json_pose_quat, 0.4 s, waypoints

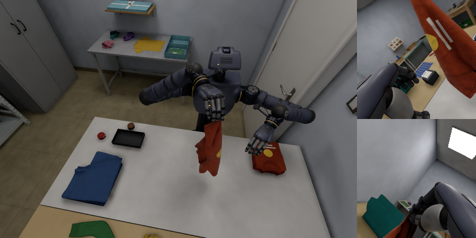R 534 -29 1442, 62 35 -71, 61 35 71, 0, tips 14 41 125, 21 51 126, 2 47 125, -13 47 121, -28 48 109. L 480 177 1182, 35 -23 -91, -76 49 -42, 60, tips 15 -9 125, 21 -84 125, 4 -84 125, -12 -85 121, -27 -87 110. Base. Camera 941 -127 1908, -62 -9 -78, -16 99 2
{"right": {"position": [0.534, -0.029, 1.442], "rotation": [0.193, 0.462, 0.799, 0.332], "gripper": 0.000, "thumb": [0.014, 0.041, 0.125], "index": [0.021, 0.051, 0.126], "middle": [0.002, 0.047, 0.125], "ring": [-0.013, 0.047, 0.121], "little": [-0.028, 0.048, 0.109]}, "left": {"position": [0.480, 0.177, 1.182], "rotation": [0.102, -0.468, 0.857, -0.189], "gripper": 0.060, "thumb": [0.015, -0.009, 0.125], "index": [0.021, -0.084, 0.125], "middle": [0.004, -0.084, 0.125], "ring": [-0.012, -0.085, 0.121], "little": [-0.027, -0.087, 0.110]}, "base": [0.000, 0.000, 0.000]}

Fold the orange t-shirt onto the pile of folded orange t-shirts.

{"right": {"thumb": [0.020, 0.075, 0.106], "index": [0.019, 0.030, 0.116], "middle": [0.005, 0.038, 0.120]}, "left": {"position": [0.480, 0.177, 1.183], "index": [0.021, -0.085, 0.125], "middle": [0.004, -0.085, 0.125], "ring": [-0.012, -0.084, 0.122]}, "base": [0.000, 0.000, 0.001]}
